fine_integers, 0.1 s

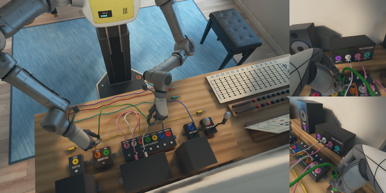R 680 -226 208, -17 36 -92, 92 38 -2, 1, tips 17 38 134, 20 62 136, 7 49 67, -11 47 60. L 668 45 212, 12 -48 -87, -98 -19 -3, 0, tips 17 -39 135, 20 -63 136, 7 -48 68, -11 -47 60. Base. Camera 947 -97 1074, -44 16 -88, 28 96 4
67963,-22646,20776,-15480,-22974,-2941,94,1653,3828,13410,1974,6213,13636,702,4871,6719,-1071,4710,6016,66847,4532,21242,21376,-17709,5876,35,1655,-3896,13510,2006,-6270,13635,685,-4831,6779,-1064,-4681,6033,0,0,0

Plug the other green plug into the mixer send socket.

70074,-23031,20257,-15256,-22764,-3304,0,2153,5629,12710,2055,4247,12831,698,4825,6762,-1069,4645,6026,68655,4718,20195,21096,-17355,6513,0,1954,-6095,12710,2099,-4240,12843,681,-4781,6816,-1062,-4617,6043,2,0,-2
